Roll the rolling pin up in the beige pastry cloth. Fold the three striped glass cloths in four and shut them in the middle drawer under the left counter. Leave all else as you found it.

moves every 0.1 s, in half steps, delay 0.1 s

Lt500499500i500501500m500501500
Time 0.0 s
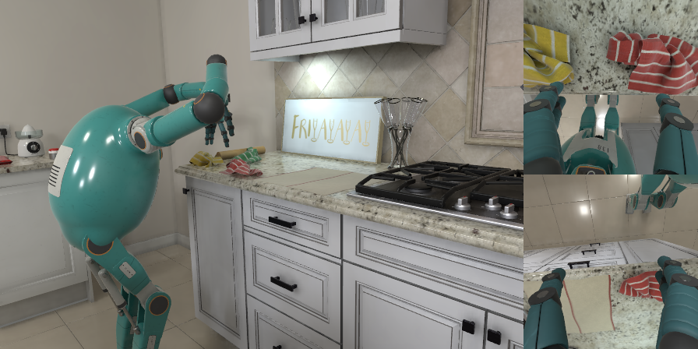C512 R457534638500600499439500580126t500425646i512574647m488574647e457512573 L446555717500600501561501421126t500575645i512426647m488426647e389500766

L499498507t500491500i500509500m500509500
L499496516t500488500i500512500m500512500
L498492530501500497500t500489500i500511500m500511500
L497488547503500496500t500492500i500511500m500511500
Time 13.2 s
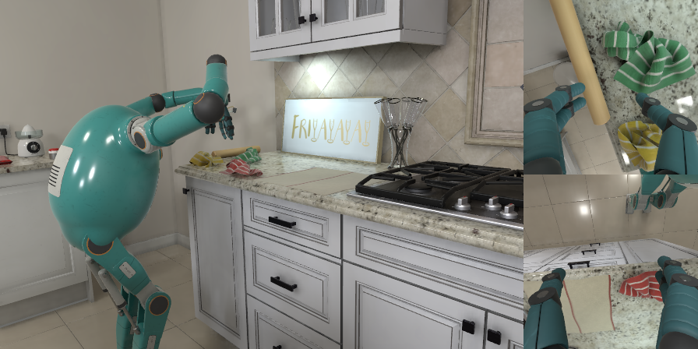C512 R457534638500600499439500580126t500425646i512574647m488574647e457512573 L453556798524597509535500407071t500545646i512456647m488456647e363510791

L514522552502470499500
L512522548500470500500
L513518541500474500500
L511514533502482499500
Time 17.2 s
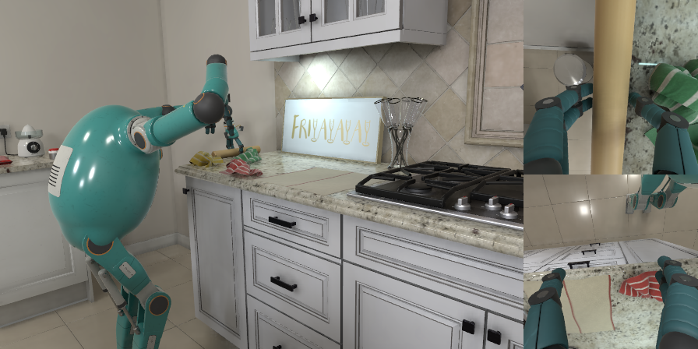C512 R457534638500600499439500580126t500425646i512574647m488574647e457512573 L461581817520597516563499423045t500533646i512471647m488471647e377524786

Lt500495500i500500499m500505500
Lt500494500i500499500m500505500
Lt500494500m500505500
Lt500495499i500504500m500504499
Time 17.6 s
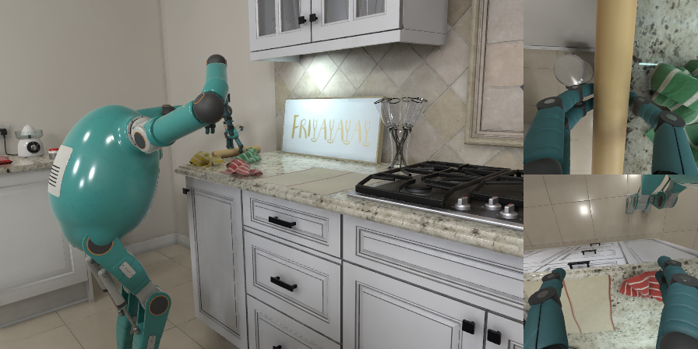C512 R457534638500600499439500580126t500425646i512574647m488574647e457512573 L461581817520597516563499423038t500529646i512472647m488476647e377524786

L501502502t500485495i500513497m500512496
Lt500475490i500520494m500520492
Lt500472488i500521493m500522491
Lt500477492i500518495m500519494
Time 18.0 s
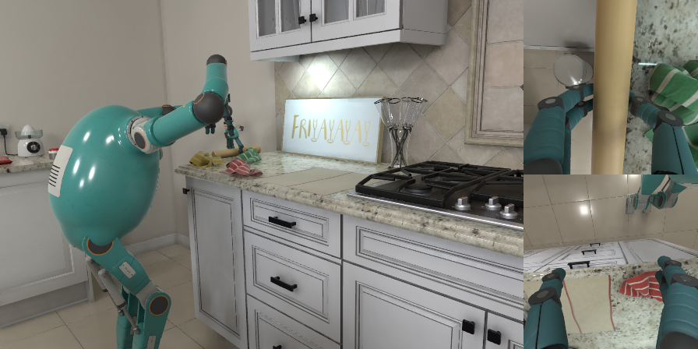C512 R457534638500600499439500580126t500425646i512574647m488574647e457512573 L461581817521597516563499422033t500526645i512474646m488477646e377524785

Lt500482494i500514496m500515495
Lt500497500i500509498m500508499
Lt500498501i500506499m500508499
L503494496t500496500i500506499m500509498
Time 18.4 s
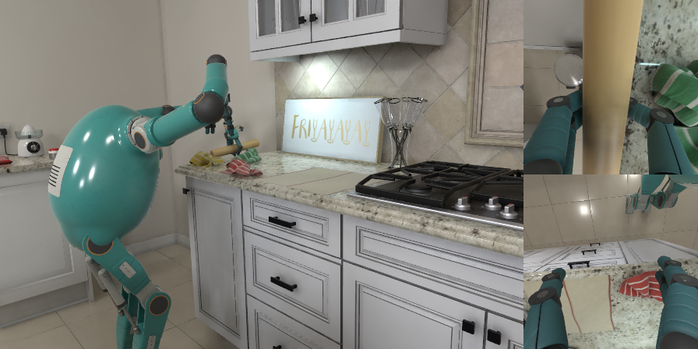C512 R457534638500600499439500580126t500425646i512574647m488574647e457512573 L461582817520597516563500423002t500509640i512489643m488490643e377524786

L503494494t500492497i500507498m500512496
Lt500489495i500508497m500513494
L504496495500500500500t500488494i500509497m500516493
Lm500517492
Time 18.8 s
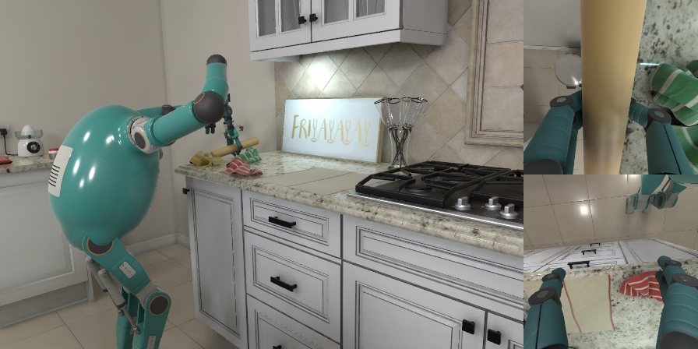C512 R457534638500600499439500580126t500425646i512574647m488574647e457512573 L461581817520597516563500423000t500506640i512492642m488491644e377524786

Lt500490496i500511497m500520491
L505494493
L505486493
L506476490t500488494i500510496m500516493
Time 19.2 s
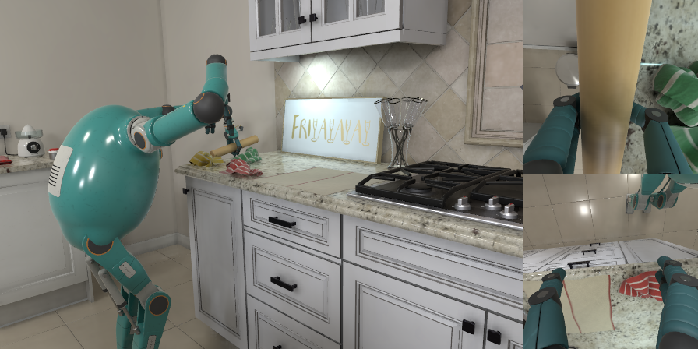C512 R457534638500600499439500580126t500425646i512574647m488574647e457512573 L461581818519597517564501423000t500502639i512495642m488493644e377524785

L507462487496500502500t500487493i500511495m500517492
L500456491496500505500t500488494i500509497m500509497
L497450490496500505500t500488494i500510496m500510496
L494452489496500505500t500487493i500511495m500512495
